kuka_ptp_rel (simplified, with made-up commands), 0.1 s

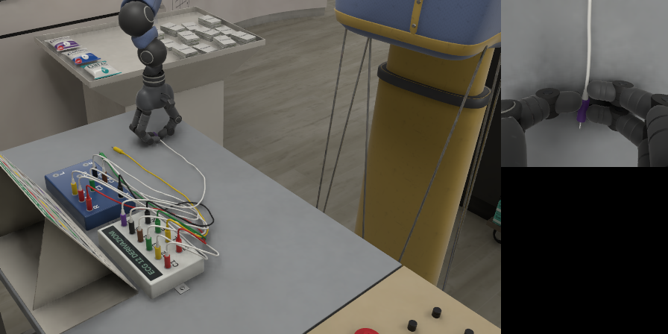R joints 22 75 -55 113 -65 -25 127, 468 -531 1, 0 0 -100, 99 -17 0, 4, tips 0 -14 157, 15 12 159, -15 13 159. Torso joints 927. Base. Camera 1382 607 836, -64 -55 -54, -67 75 3

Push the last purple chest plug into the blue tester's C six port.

PTP_REL {A1 0.06, A2 0.03, A3 0.04, A4 0.07, A5 -0.11, A6 0.03, A7 0.08}
GRIP(0.0)
SET_thumb({thumb_x 0.0, thumb_y 2.4, thumb_z -2.0})
SET_index({index_x 0.0, index_y -1.8, index_z -1.6})
SET_middle({middle_x 0.0, middle_y -1.9, middle_z -1.5})
